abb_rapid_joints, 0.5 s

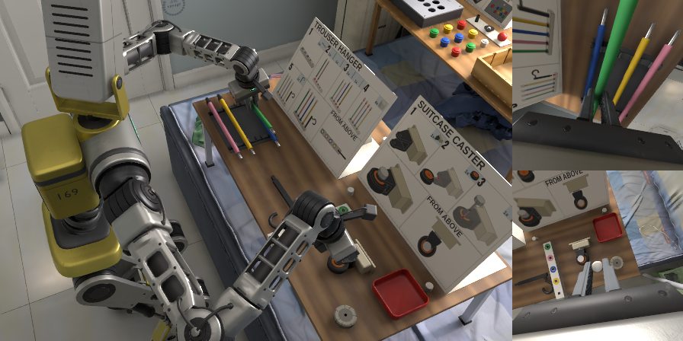R joints 33 80 -11 110 -103 89 26, 444 -433 525, 47 -3 -88, -7 -100 0, 19. L joints 76 38 -77 99 66 -99 149, 494 196 403, 18 18 -97, -98 -3 -19, 13. Torso joints 337. Base. Camera 30 -881 1455, 26 60 -76, 91 -40 0
T_ROB_R: MoveAbsJ [32.8,79.8,-10.9,110.2,-103.4,88.7,25.7], vmax, fine, tool0;
T_ROB_R: g_MoveTo 18.9;
T_ROB_L: MoveAbsJ [76.4,38.4,-76.7,98.6,65.5,-99.4,148.9], vmax, fine, tool0;
T_ROB_L: g_MoveTo 12.7;
Set_torso [336.6];
Set_base [0.0,0.0,0.0];

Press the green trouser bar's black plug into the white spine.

T_ROB_R: MoveAbsJ [32.6,79.9,-10.8,110.2,-103.4,88.5,25.7], vmax, fine, tool0;
T_ROB_R: g_MoveTo 0.3;
T_ROB_L: MoveAbsJ [77.3,32.9,-65.8,92.7,76.9,-92.9,150.0], vmax, fine, tool0;
T_ROB_L: g_MoveTo 0.0;
